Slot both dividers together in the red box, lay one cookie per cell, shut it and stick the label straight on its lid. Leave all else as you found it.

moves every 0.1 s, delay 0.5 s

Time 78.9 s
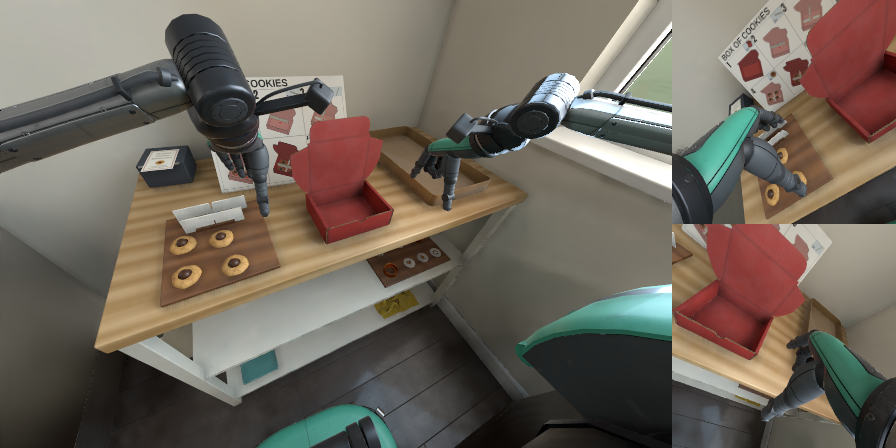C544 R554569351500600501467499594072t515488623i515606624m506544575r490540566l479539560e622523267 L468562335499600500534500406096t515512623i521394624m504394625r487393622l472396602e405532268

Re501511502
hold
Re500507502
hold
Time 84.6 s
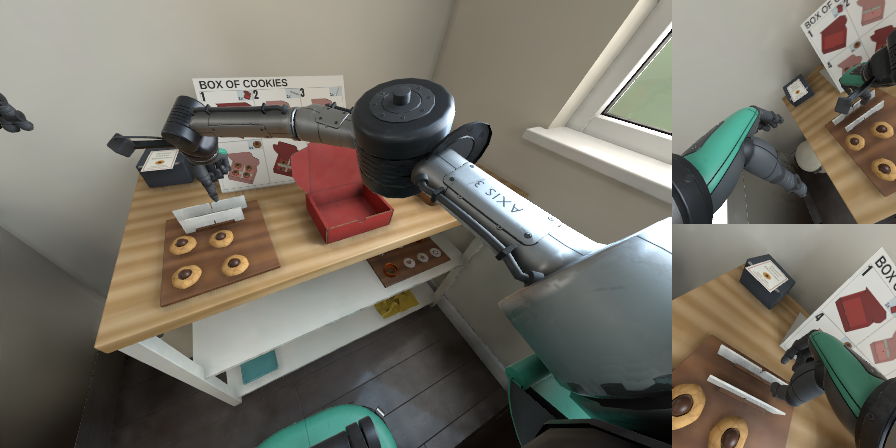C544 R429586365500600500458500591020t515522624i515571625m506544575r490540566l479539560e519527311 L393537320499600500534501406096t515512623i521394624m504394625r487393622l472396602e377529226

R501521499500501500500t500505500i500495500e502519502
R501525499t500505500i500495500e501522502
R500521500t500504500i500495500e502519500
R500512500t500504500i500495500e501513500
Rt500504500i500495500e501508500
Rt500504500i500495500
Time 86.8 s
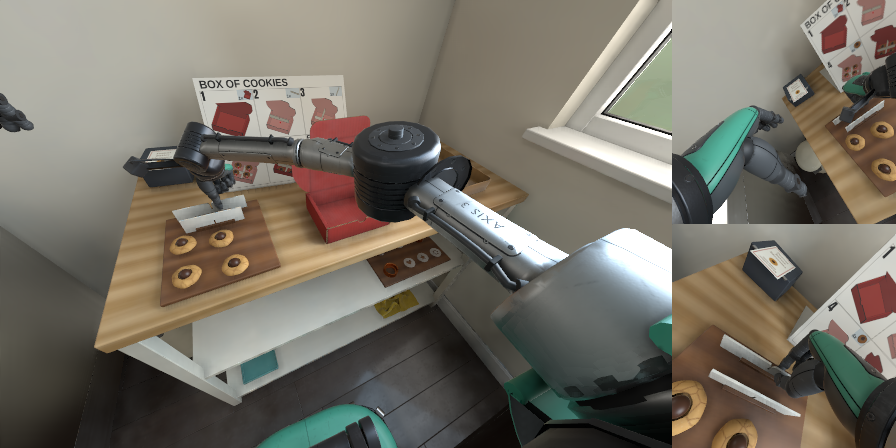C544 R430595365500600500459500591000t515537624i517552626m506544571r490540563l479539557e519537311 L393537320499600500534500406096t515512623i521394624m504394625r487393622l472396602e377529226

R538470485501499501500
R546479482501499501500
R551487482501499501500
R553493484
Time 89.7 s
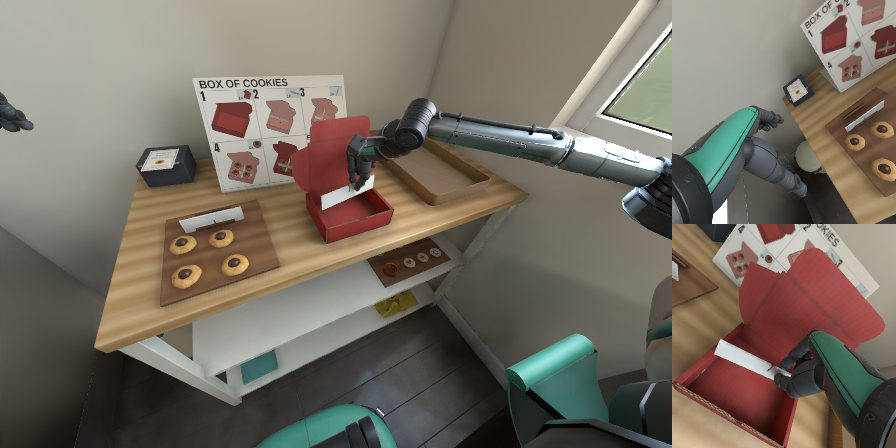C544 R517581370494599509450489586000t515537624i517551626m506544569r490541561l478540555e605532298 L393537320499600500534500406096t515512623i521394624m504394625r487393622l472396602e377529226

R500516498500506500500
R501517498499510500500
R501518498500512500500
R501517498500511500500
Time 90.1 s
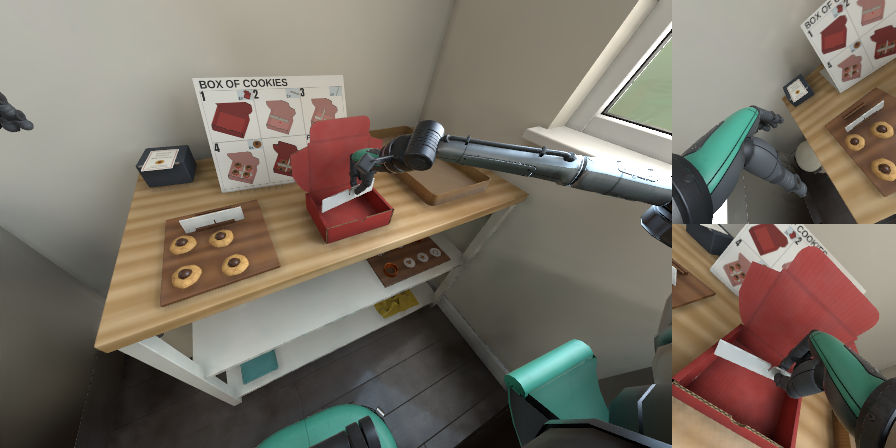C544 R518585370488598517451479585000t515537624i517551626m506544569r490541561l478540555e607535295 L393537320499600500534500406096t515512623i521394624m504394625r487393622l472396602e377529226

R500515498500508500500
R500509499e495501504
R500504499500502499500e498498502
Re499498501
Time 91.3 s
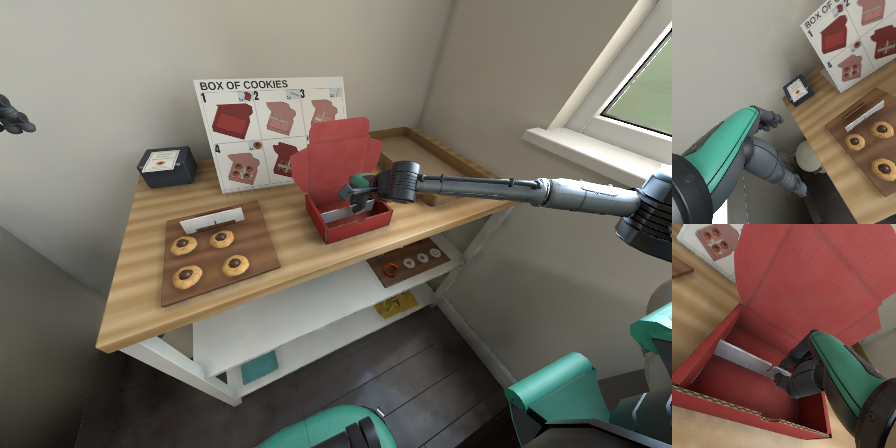C544 R518598369491598520470479593000t515537624i517551626m506544569r490541561l478540555e604538299 L393538320499600500534500406096t515512623i521394624m504394625r487393622l472396602e377529226

hold
Rt500501499i499505500
Ri499506500
hold
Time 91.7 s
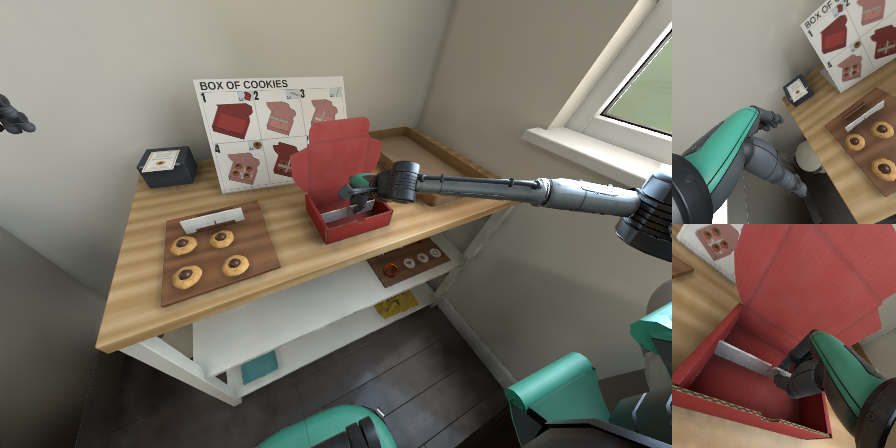C544 R518598369491598520470479593000t515535624i517550625m506544569r490541562l478540555e604538299 L393538320499600500534500406096t515512623i521394624m504394625r487393622l472396602e377529226

Ri500504499l500500501
Ri500504500m500500502r500500502l500500502
Rt500501501i500502501m500499503
Rt500502501m500499503r500500502l500500502
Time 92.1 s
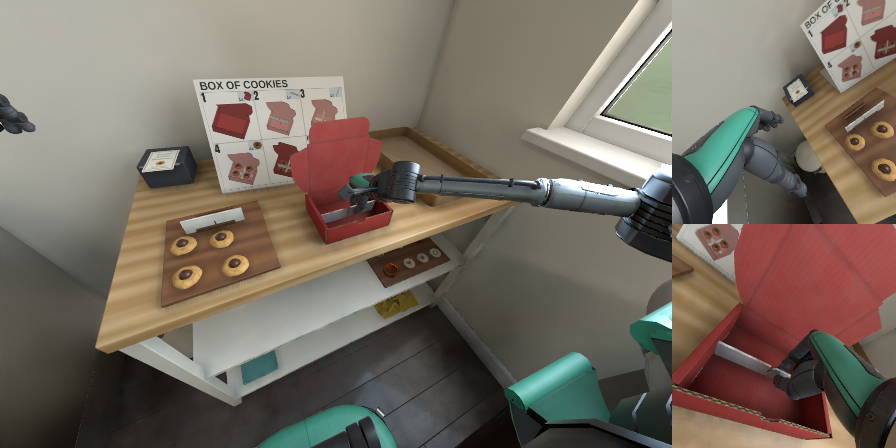C544 R518598369491598520470479593000t515535624i517552626m506544569r490541562l478540555e604538298 L393538320499600500534500406096t515512623i521394624m504394625r487393622l472396602e377529226

Rm500500502r500500502
Rt500501500m500501502
Rr500499502l501499502
Rm500500501
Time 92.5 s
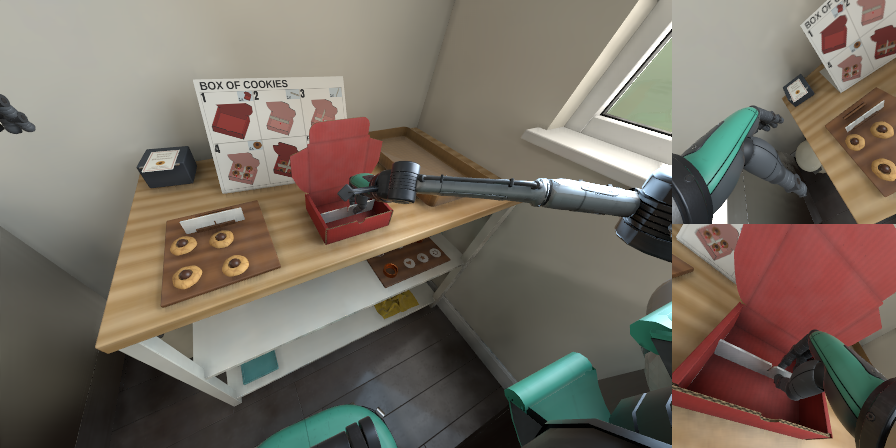C544 R518598369491598520470479593000t515535624i516557625m506544571r490541563l478540557e604538298 L393538320499600500534500406096t515512623i521394624m504394625r487393622l472396602e377529226

hold
hold
hold
hold
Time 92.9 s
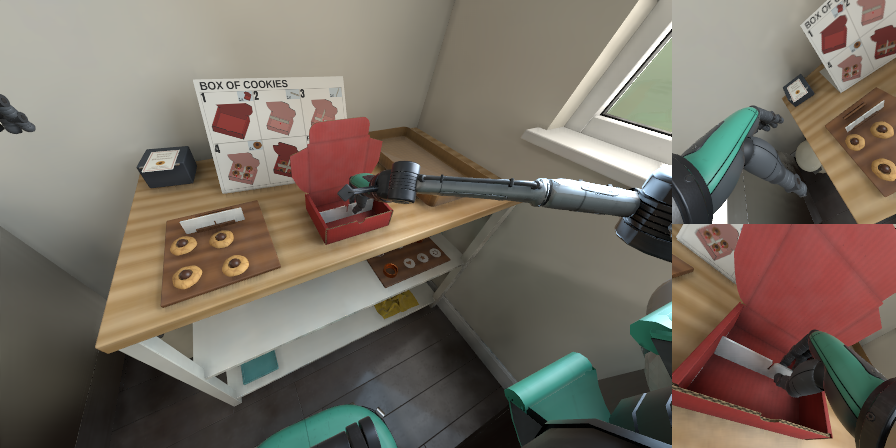C544 R518598369491598520470479593000t515537624i516557626m506544574r491540565l478540559e604538298 L393538320499600500534500406096t515512623i521394624m504394625r487393622l472396602e377529226

hold
hold
hold
hold
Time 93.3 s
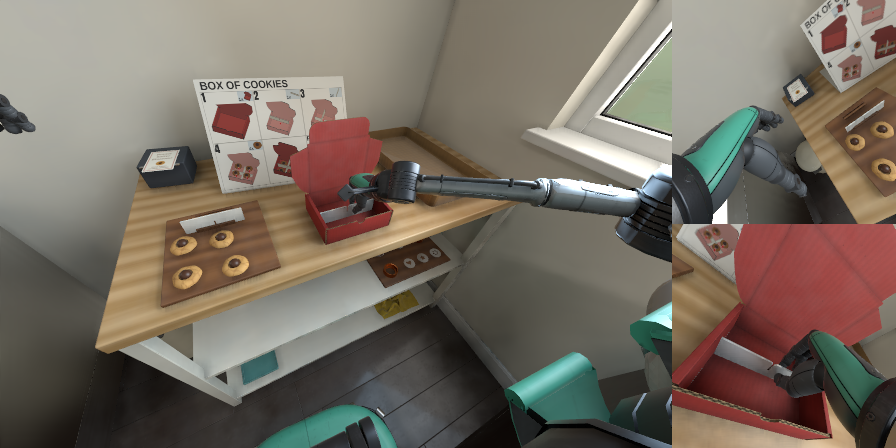C544 R518598369491598520470479593000t515537624i516557626m506544574r491540566l479539560e604538298 L393538320499600500534500406096t515512623i521394624m504394625r487393622l472396602e377529226

hold
R501500499
hold
hold
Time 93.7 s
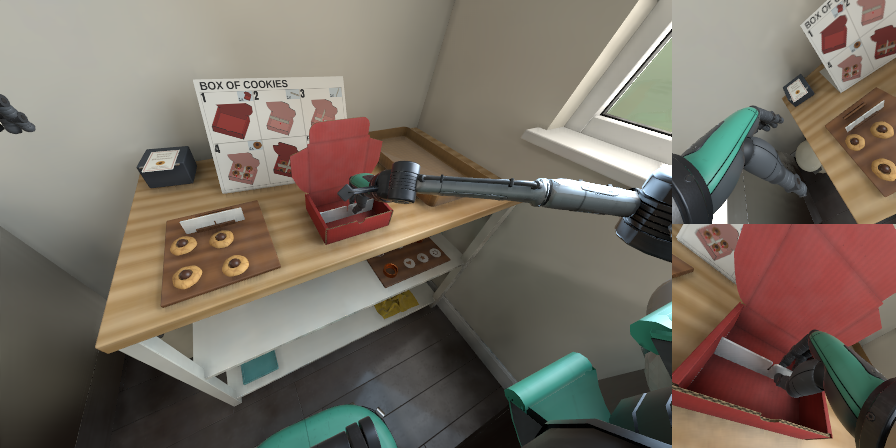C544 R518598369491598520470479593000t515537624i516557626m506544574r491540566l479539560e604538298 L393538320499600500534500406096t515512623i521394624m504394625r487393622l472396602e377529226

hold
R500498500t500495500i499505499
R500494500t500489500i499510499
R500486500t500486500i499513500
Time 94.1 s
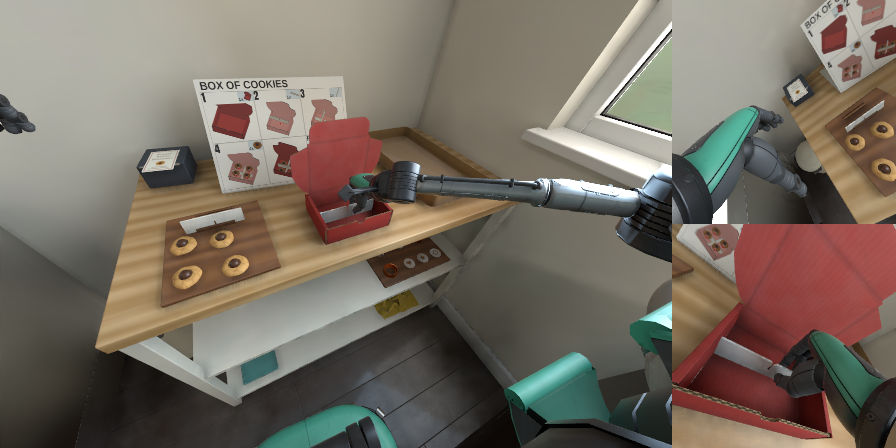C544 R518598369491598520470479593000t515537624i516557626m506544574r491540566l479539560e604538298 L393538320499600500534500406096t515512623i521394624m504394625r487393622l472396602e377529226

R497478499i499510500
R484476493499499499500
R469480485498498497500
R457485481498498497500e474492523
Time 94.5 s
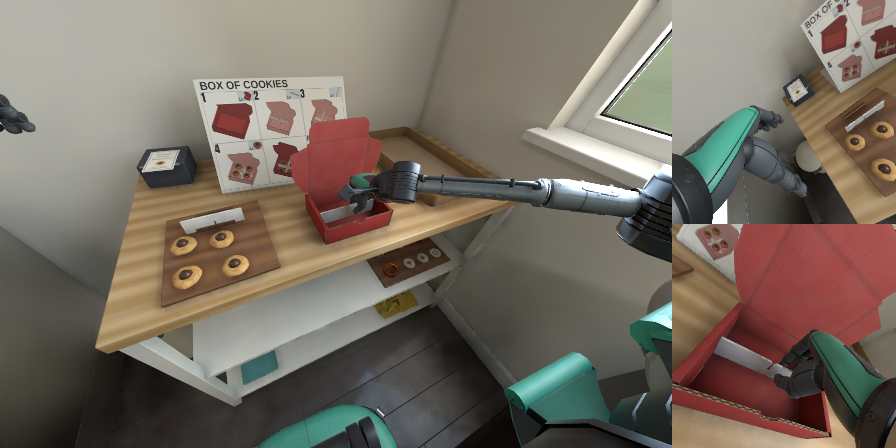C544 R518597369491598520470479593005t515532624i516561625m506544574r491540566l479539560e604538298 L393538320499600500534500406096t515512623i521394624m504394625r487393622l472396602e377529226

R451488480497499497500
R448491482497498497500
R447494484497498497500
R447497487496498498500e451495523
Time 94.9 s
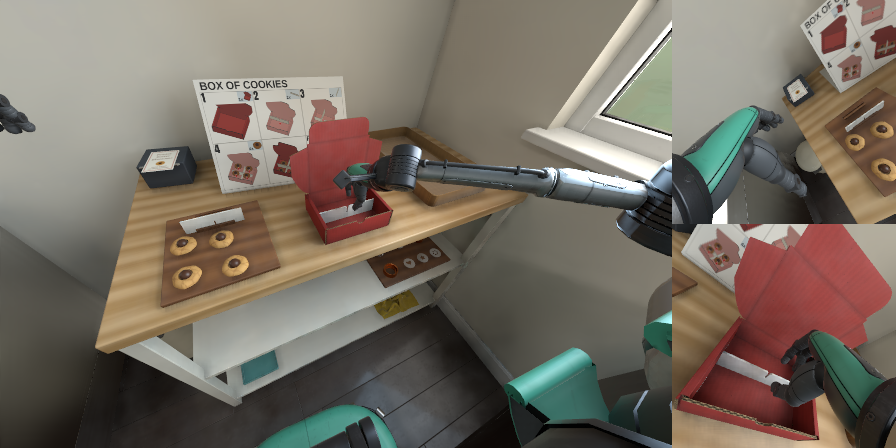C544 R512589366493598518468480593020t515522624i515571625m506544574r491540566l479539560e601536301 L393538320499600500534501406096t515512623i521394624m504394625r487393622l472396602e377529226

R446498490496498498500e450495519
R445499493497497499500e448497515
R445499494497497500500e447499511
R445500495497498500500e447501507
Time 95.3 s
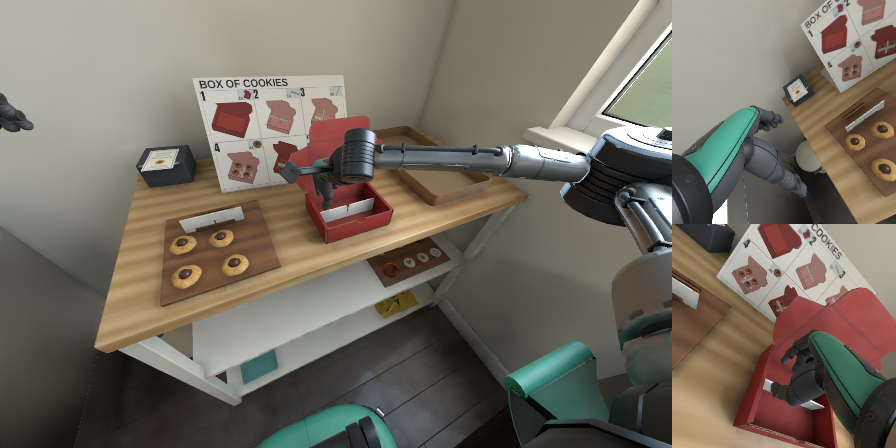C544 R491585358496599514465486593020t515522624i515571625m506544574r491540566l479539560e585533312 L393537320499600500534500406096t515512623i521394624m504394625r487393622l472396602e377529226

R445499496497498500500e445501503
R445498496497499500500
R445498495498499500500
R446498494498499500500
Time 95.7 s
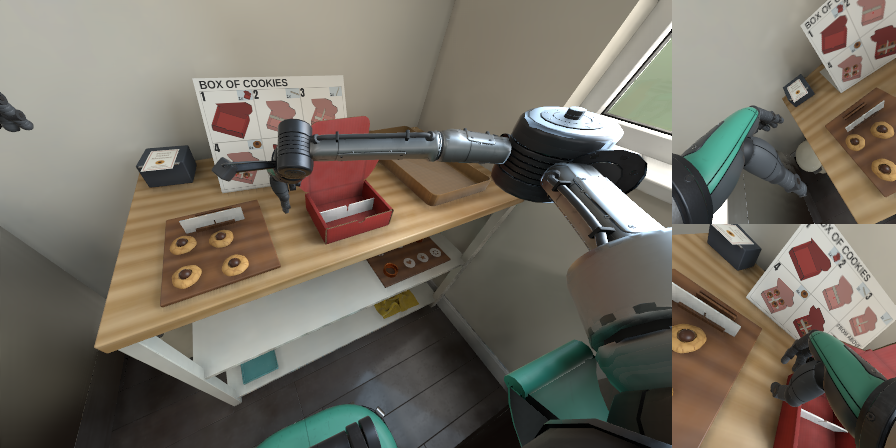C544 R468584355498600508462492592020t515522624i515571625m506544574r491540566l479539560e563532319 L393537320499600500534500406096t515512623i521394624m504394625r487393622l472396602e377529226

R449499494498499500500e447501485
R458501495499499500500
R469504495
R484505498500500500500
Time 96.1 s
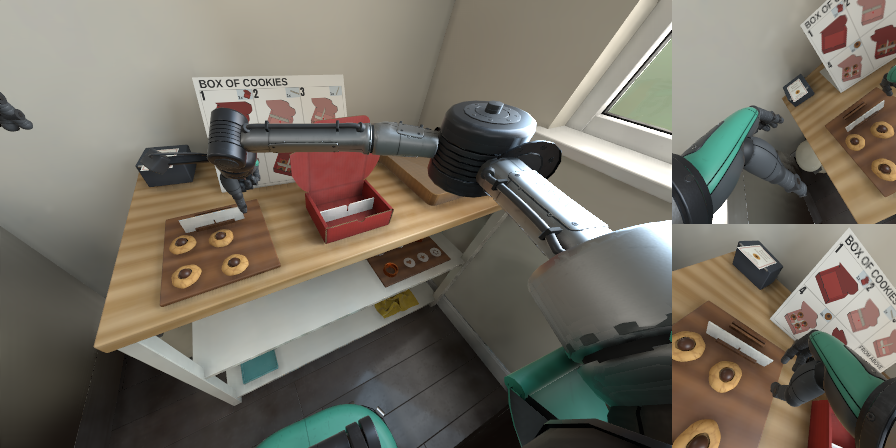C544 R444584353499600503460497592020t515522624i515571625m506544574r491540566l479539560e540532318 L393537320499600500534500406096t515512623i521394624m504394625r487393622l472396602e377529226

R494502501
hold
hold
hold
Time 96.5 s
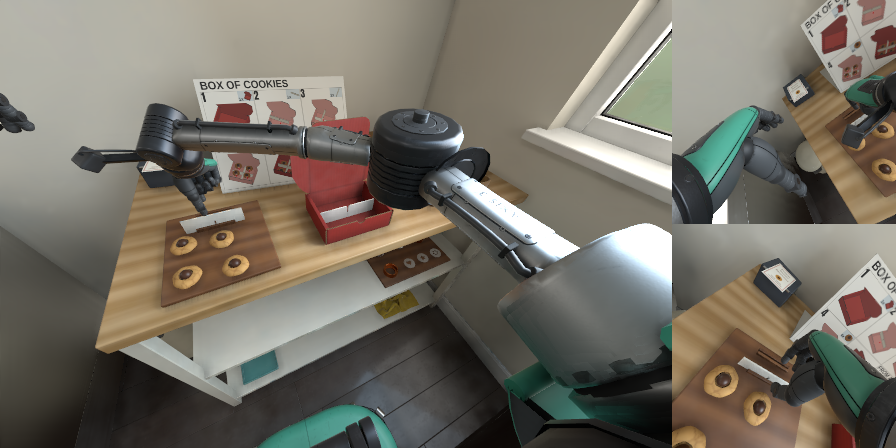C544 R426585350500600500459500591020t515522624i515571625m506544574r491540566l479539560e521534313 L393538320499600500534500406096t515512623i521394624m504394625r487393622l472396602e377529226

hold
R501511500t500505500i500496500
R502522501
R502526500t500505500i500496500
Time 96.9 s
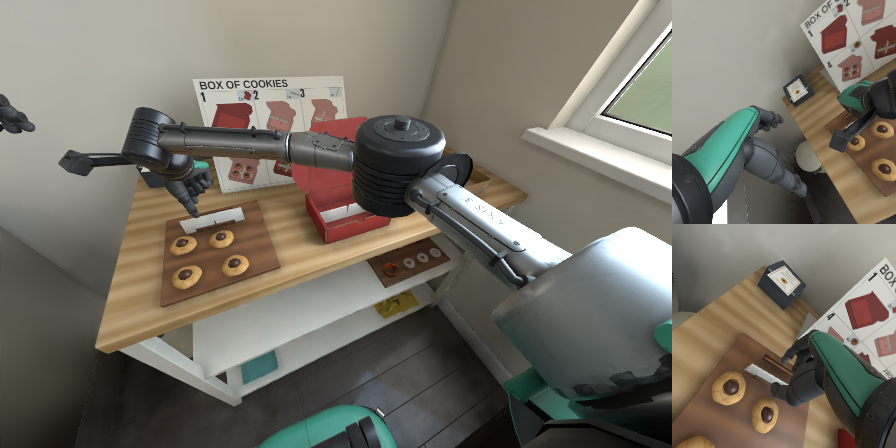C544 R424585350500600500459500591020t515522624i515571625m506544574r491540566l479539560e519534311 L393538320499600500534500406096t515512623i521394624m504394625r487393622l472396602e377529226

R501522500t500504500i500496500e500517499
R500513500t500504500i500496500e500513499
Rt500504500i500496500
Rt500504500i500496500
Rt500504500i500496500
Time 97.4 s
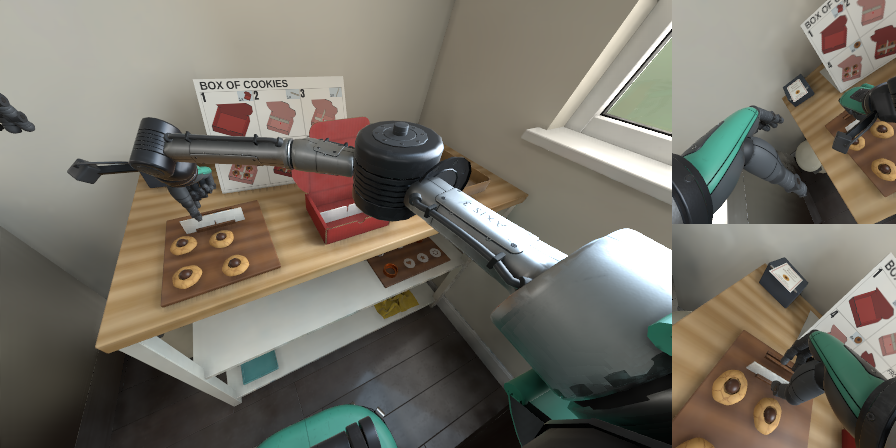C544 R425591351500600500459500591015t515526624i515568625m506543574r491540566l479539560e519538311 L393538320499600500534500406096t515512623i521394624m504394625r487393622l472396602e377529226

Rt500504500i500495500
Rt500504500i501495500
Rt500504500i501495500
Rt500504500i501495500
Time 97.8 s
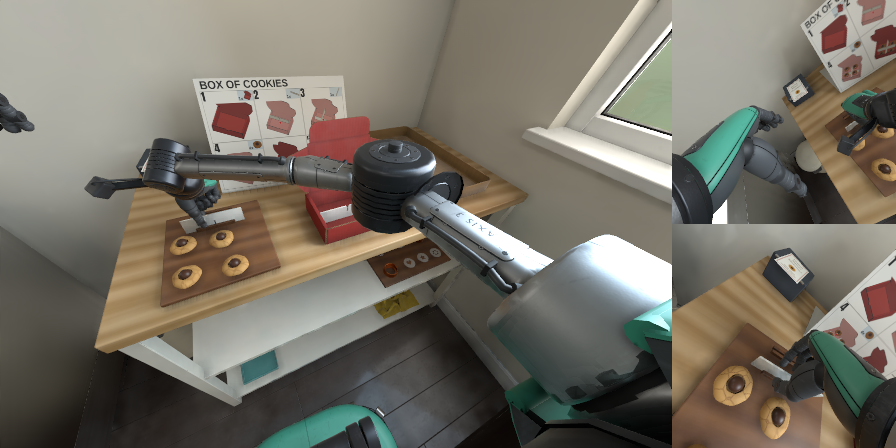C544 R425596351500600500459500591008t515531624i515564625m506543574r491540566l479539560e519541311 L393538320499600500534500406096t515512623i521394624m504394625r487393622l472396602e377529226

Rt500504500i500495500
Rt499504500i500495500
Rt500501499i500498499
Rt500505498i501494498m500500499r499501498l500500499
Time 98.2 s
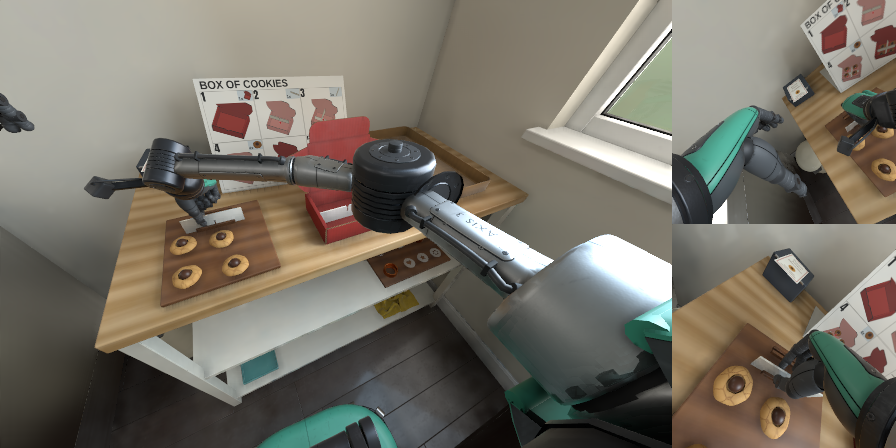C544 R425596351500600500459500591000t515536624i516558625m506543574r491540566l479539560e519541311 L393538320499600500534500406096t515512623i521394624m504394625r487393622l472396602e377529226

Rt501507497i502493496m500500497r500500497l500500497
Rt501509497i501496498r500500497
R500498499m500500497r500500497l501500497
R501488499500499500500t500507498m500500497r500500497
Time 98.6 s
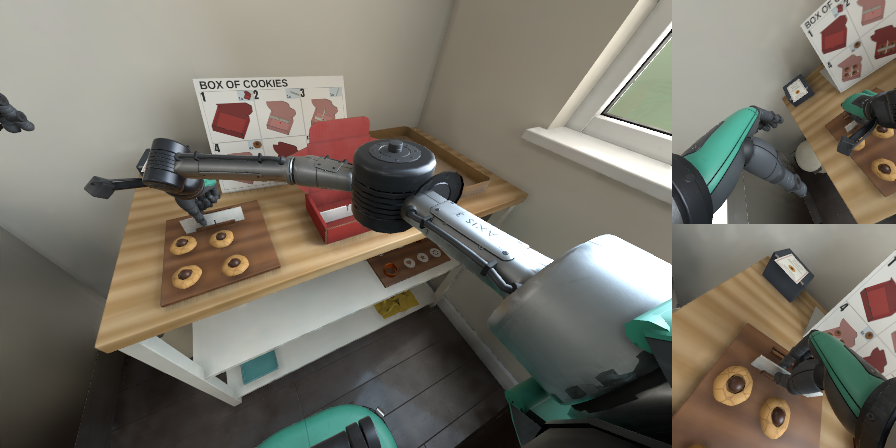C544 R425596351500600500459500591000t515539625i516554626m506543574r491540566l479539560e519541311 L393538320499600500534500406096t515512623i521394624m504394625r487393622l472396602e377529226

R504478499500497500500t501505498i501493497m500500497r500500497l500500498
R518475498501495501500m500500497r500500497l500500498
R533476496502492501500
R545480495503490501500i501494498m500500497r500501498l500501498
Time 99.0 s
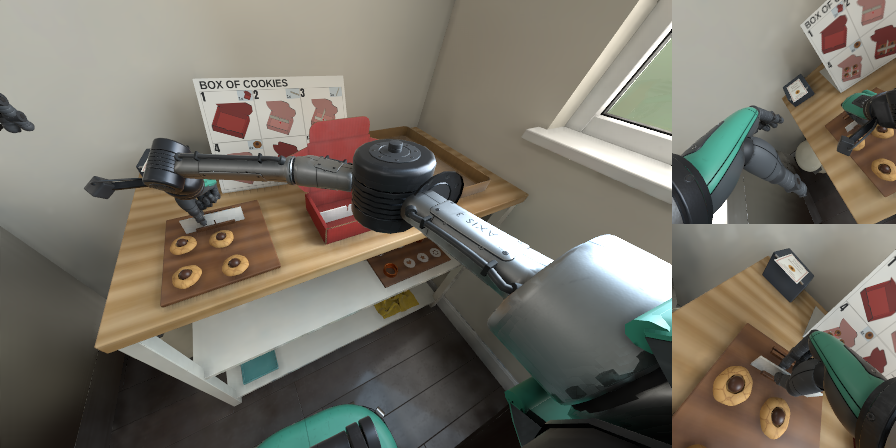C544 R425596351500600500459500591000t515540624i517553626m506544571r490540563l479539557e519541311 L393538320499600500534500406096t515512623i521394624m504394625r487393622l472396602e377529226

R552484493503489501500e562492514
R554487492502488501500e566493509
R555488492501486501500m500501499r499501499l500501499e567496502
R555492493501484501500e567499496
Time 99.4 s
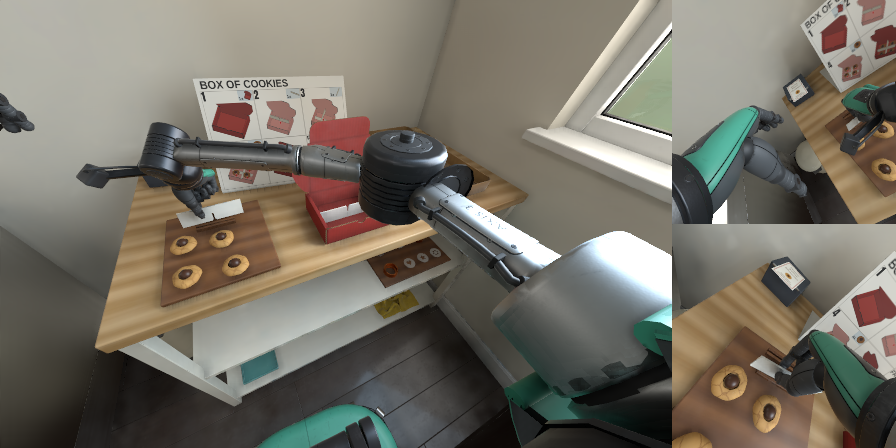C544 R430588350499600502454498589000t515539624i517553625m506544567r490540560l479539554e530538316 L393538320499600500534500406096t515512623i521394624m504394625r487393622l472396602e378529226

R556492495501482501500
R556496497500479501500
R556495501499477501500
R556497506498475500500
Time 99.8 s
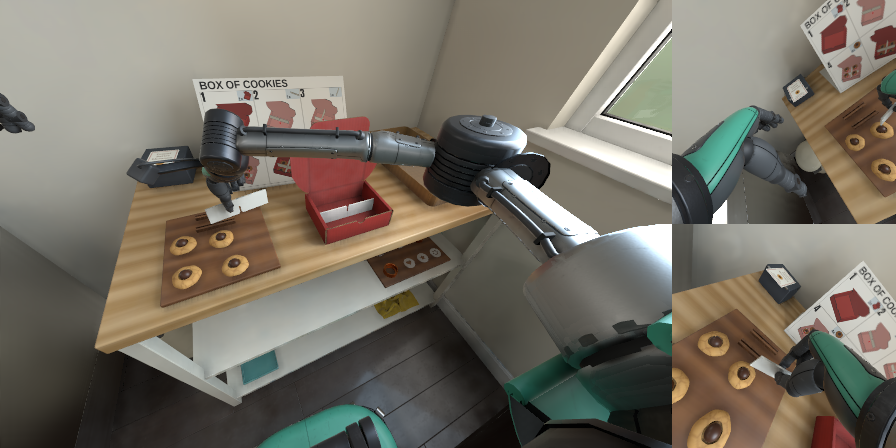C544 R450581347497600506440493580000t515540623i517553625m506544565r490541558l479541553e556535320 L393537320499600500534500406096t515512623i521394624m504394625r487393622l472396602e377529226

R555497511498474500500
R553498518498473500500
R551499523498474499500
R548500527499475499500e509501493
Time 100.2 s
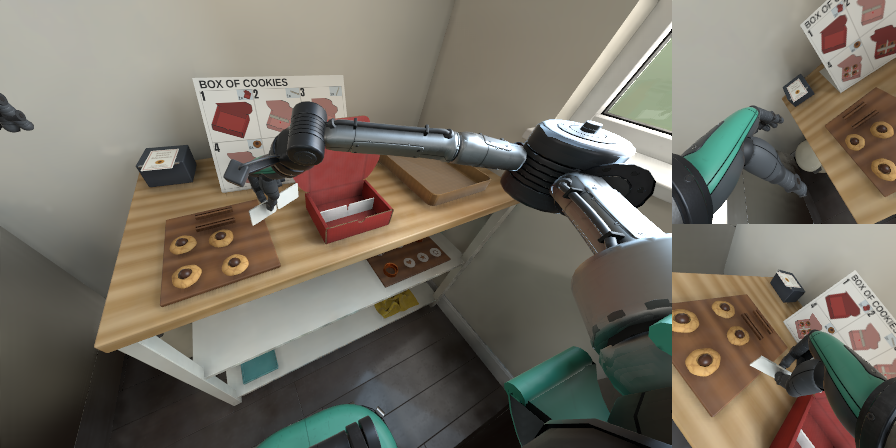C544 R473578345493600507421490560000t515540623i517553625m506545565r490541557l478541552e584536313 L393537320499600500534500406096t515512623i521394624m504394625r487393622l472396602e377529226

R543502527499476499500
R534505523499480499500
R523509517499485500500
R512507510500491500500
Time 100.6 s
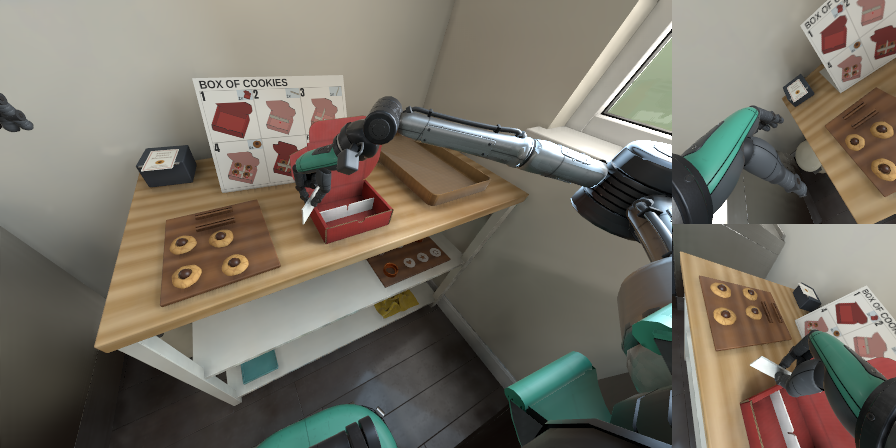C544 R496577350492600503404492527000t515540623i517553625m506545565r490541557l478541552e598537304 L393537320499600500534501406096t515512623i521394624m504394625r487393622l472396602e377529226

hold
R501500500
R500500500500500499500
hold
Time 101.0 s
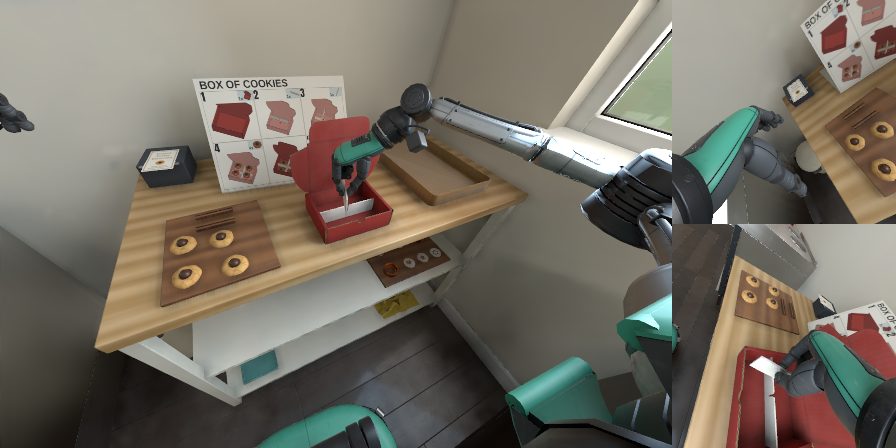C544 R512579360493600499400493496000t515540623i517553625m506545565r490541557l478541552e597539305 L393537320499600500534501406096t515512623i521394624m504394625r487393622l472396602e377529226

hold
hold
R501503499502499502500
R502507499504497505500
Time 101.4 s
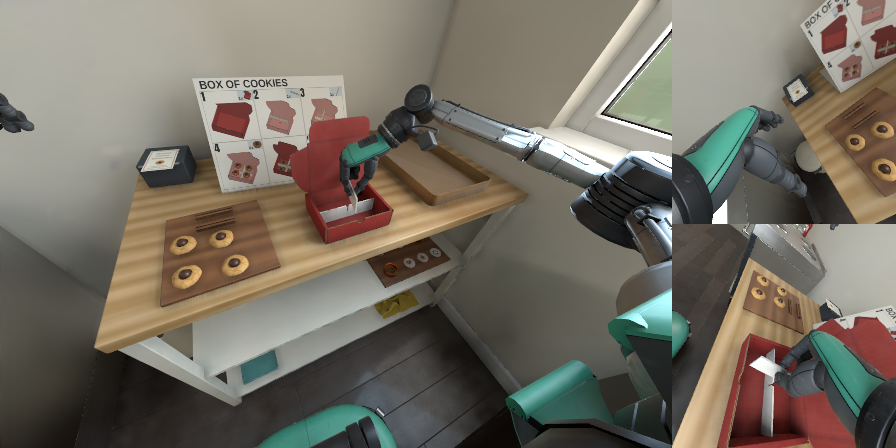C544 R514580362493600499401493491000t515540623i517553625m506545565r490541557l478541552e596539305 L393537320499600500534500406096t515512623i521394624m504394625r487393622l472396602e377529226

R502511499504497505500
R501514500
R500516500501499501500
R500516500
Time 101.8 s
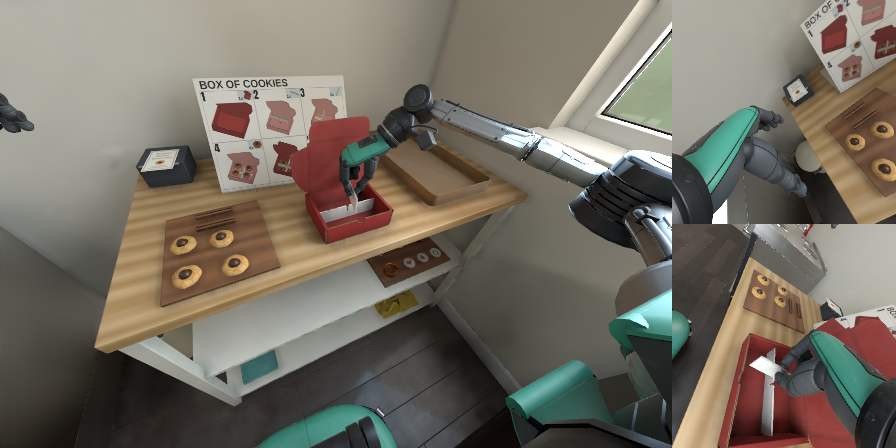C544 R514580362493600499401493491000t515540623i517553625m506545565r490541557l478541552e596539305 L393537320499600500534500406096t515512623i521394624m504394625r487393622l472396602e377529226

R501514500500495500500
R502514500500491500500
R502514500500489500500
R502515501500489500500
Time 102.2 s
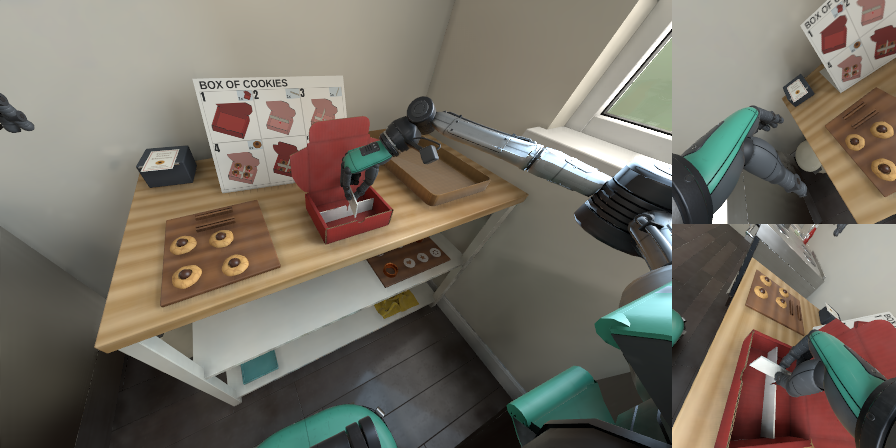C544 R515585362488599503402488487000t515540623i517553625m506545565r490541557l478541552e598542304 L393537320499600500534500406096t515512623i521394624m504394625r487393622l472396602e377529226

R502515501500491500500
R501513500500494500500e494502504
R501508500500497500500
hold
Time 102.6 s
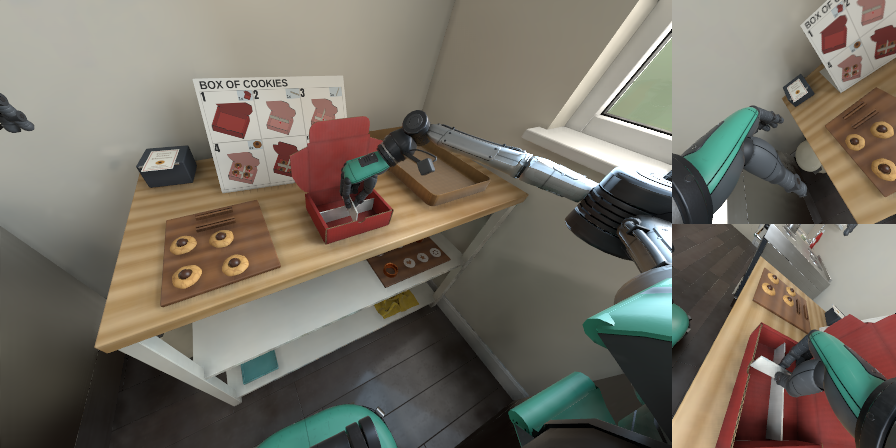C544 R515592362487599503403488478000t515540623i517553625m506545565r490541557l478541552e595544305 L393537320499600500534501406096t515512623i521394624m504394625r487393622l472396602e377529226

R500500500
hold
hold
hold
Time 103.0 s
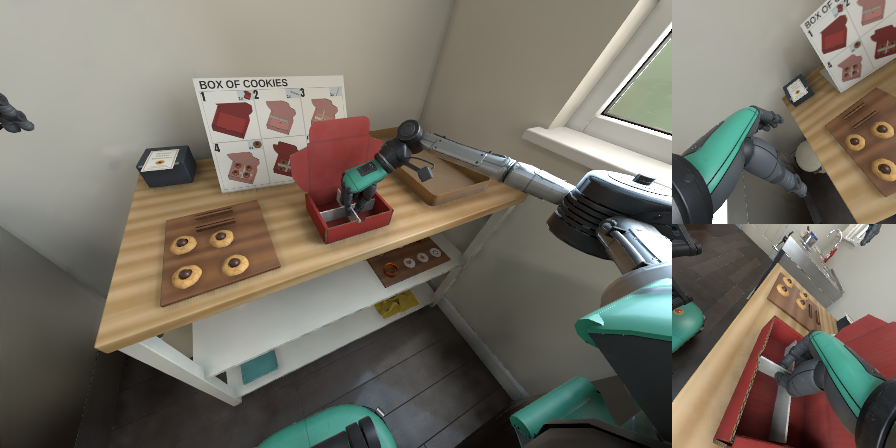C544 R516597362487599501406488467000t515540623i517553625m506545565r490541557l478541552e593546307 L393537320499600500534500406096t515512623i521394624m504394625r487393622l472396602e377529226

Rt500503500i500497499
Rt500499500i500499500
Ri500501500
Rt500498500i500502500
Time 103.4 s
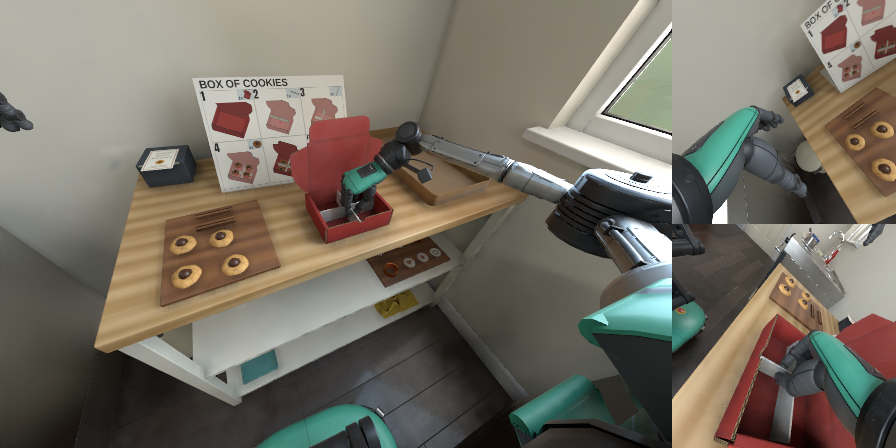C544 R516598362487599501406488467000t515540623i517553625m506545565r490541557l478541552e593546307 L393537320499600500534500406096t515512623i521394624m504394625r487393622l472396602e377529226

Rt500498500i500503500
Rt500497500i500503500
Rt500495500i499506500m500500502r500500502l500499502
Ri499506500r500500504l500500503
Rt500497500m500498505r500499503l500500503
Ri499502500m500499504r500500502l500500503
R500497499t500499501r500500502
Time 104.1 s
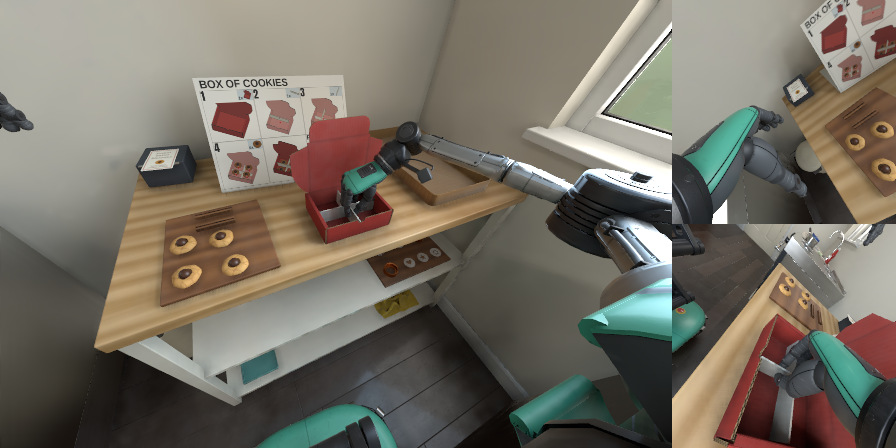C544 R516598362487599501406488467000t515537624i517556625m506545565r490541557l478541552e593546307 L393537320499600500534500406096t515512623i521394624m504394625r487393622l472396602e377529226

R500492499m500500502r500500502l501498503
R500486500m500500502r500500502l501498503
R500481500m500500502r500500502
R500483500m500500502r500500502
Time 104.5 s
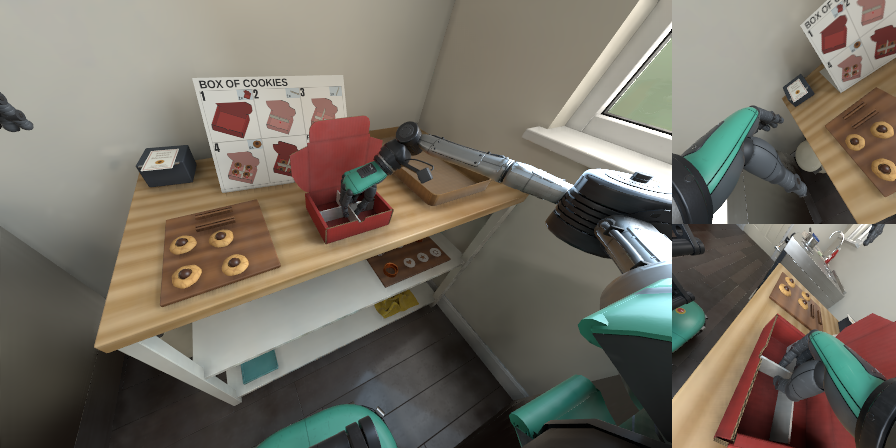C544 R516598362487599501406488467005t515532624i516562625m506543569r490541561l478541555e593546307 L393537320499600500534500406096t515512623i521394624m504394625r487393622l472396602e377529226

R500491500m500500502r500500502
R500497500m500500502
hold
hold
